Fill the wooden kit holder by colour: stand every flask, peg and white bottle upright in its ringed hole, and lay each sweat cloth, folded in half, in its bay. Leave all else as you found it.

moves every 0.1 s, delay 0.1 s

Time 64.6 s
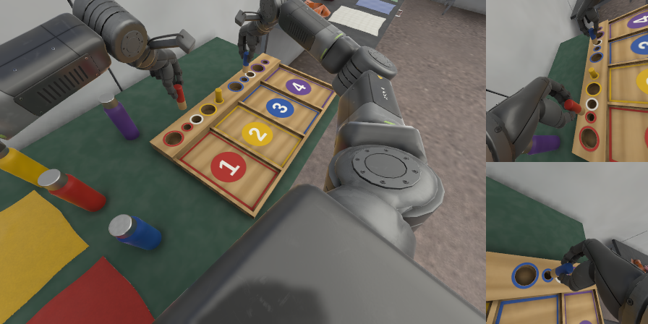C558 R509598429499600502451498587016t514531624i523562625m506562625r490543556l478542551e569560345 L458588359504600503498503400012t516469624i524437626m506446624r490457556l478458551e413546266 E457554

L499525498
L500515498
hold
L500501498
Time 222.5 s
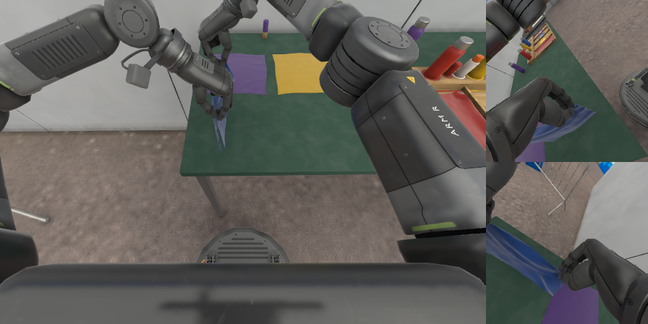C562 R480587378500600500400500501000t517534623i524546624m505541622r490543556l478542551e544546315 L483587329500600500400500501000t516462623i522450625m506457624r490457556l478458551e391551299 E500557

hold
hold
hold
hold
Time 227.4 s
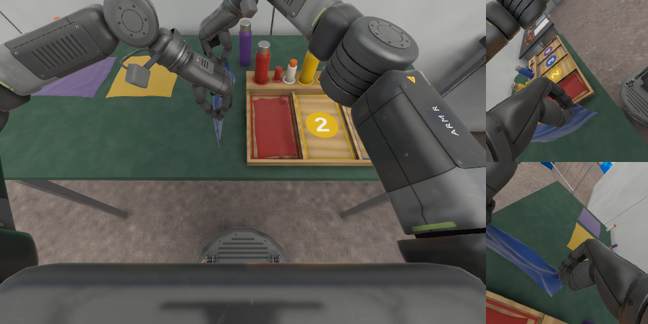C562 R480587378500600500400500501000t517534623i524546624m505541622r490543556l478542551e544546315 L483587329500600500400500501000t516462623i522450625m506457624r490457556l478458551e391551299 E500557

B502432501
B502434501
B502436501
B502439501
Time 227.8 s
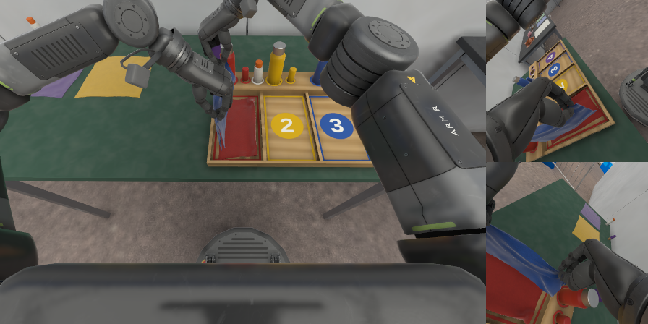C562 R480587378500600500400500501000t517534623i524546624m505541622r490543556l478542551e543546315 L483587329500600500400500501000t516462623i522450625m506457624r490457556l478458551e390551299 E500557

B502442500
B501444500
B501447501
B501451501
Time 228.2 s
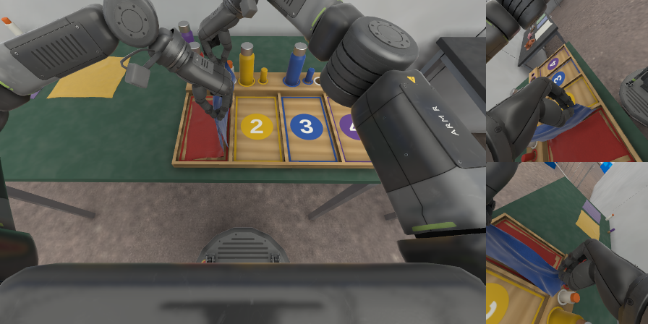C562 R480587378500600500400500501000t517534623i524546624m505541622r490543556l478542551e544546315 L483587329500600500400500501000t516462623i522450625m506457624r490457556l478458551e390551299 E500557

B502455500
B502459501
B501463501
B501467500
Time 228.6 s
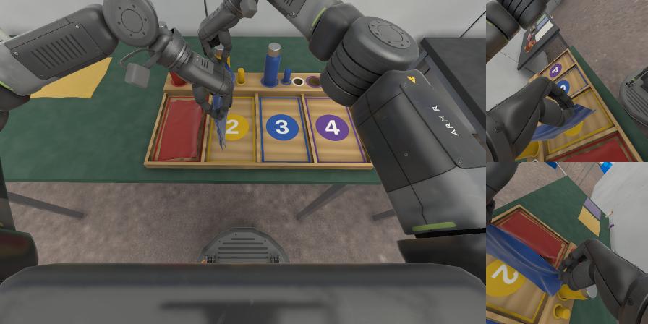C562 R480587378500600500400500501000t517534623i524546624m505541622r490543556l478542551e543546315 L483587329500600500400500501000t516462623i522450625m506457624r490457556l478458551e390551299 E500557

B501471500
B501476500
B500480500
B500485500
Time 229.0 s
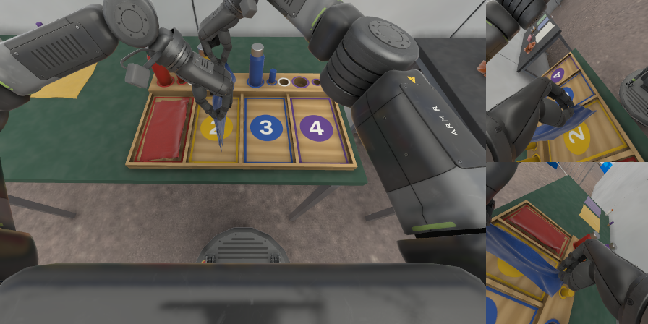C562 R480587378500600500400500501000t517534623i524546624m505541622r490543556l478542551e543546315 L483587329500600500400500501000t516462623i522450625m506457624r490457556l478458551e390551299 E500557

B500489501
B501494501
hold
hold
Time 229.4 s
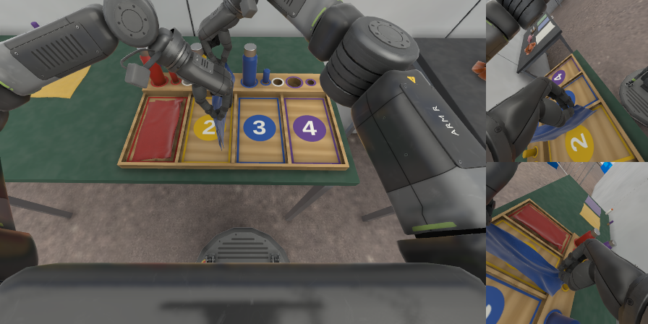C562 R480587378500600500400500501000t517534623i524546624m505541622r490543556l478542551e543546315 L483587329500600500400500501000t516462623i522450625m506457624r490457556l478458551e390551299 E500557

hold
hold
hold
hold
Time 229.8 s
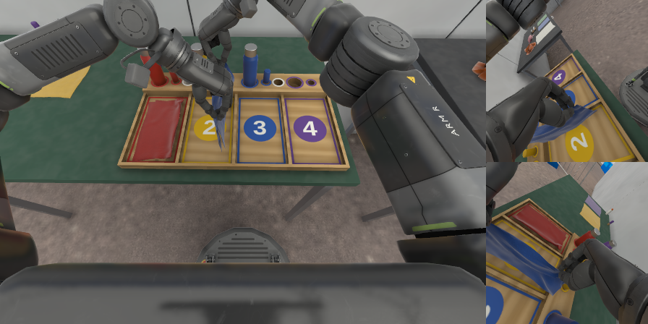C562 R480587378500600500400500501000t517534623i524546624m505541622r490543556l478542551e544546315 L483587329500600500400500501000t516462623i522450625m506457624r490457556l478458551e391551299 E500557

hold
hold
hold
hold
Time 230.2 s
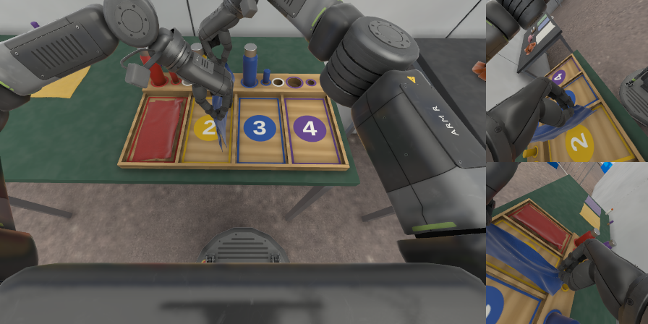C562 R480587378500600500400500501000t517534623i524546624m505541622r490543556l478542551e544546315 L483587329500600500400500501000t516462623i522450625m506457624r490457556l478458551e390551299 E500557

hold
hold
hold
hold
